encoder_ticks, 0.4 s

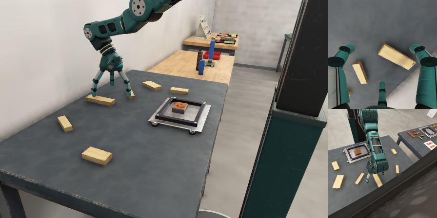R joints 4 50 26 -8 -113 -12, 546 -47 60, 4 0 -100, 99 13 4, 142, tips 0 -79 153, 69 40 153, -68 40 153. Torso joints 811. Camera -39 655 411, 39 -81 -44, -89 -45 5
2097,2616,2342,1959,765,1909,142,0,-79,153,69,40,153,-68,40,153,811

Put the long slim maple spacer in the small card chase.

2191,2501,2575,1709,798,1453,115,0,-67,155,52,29,156,-52,29,156,811
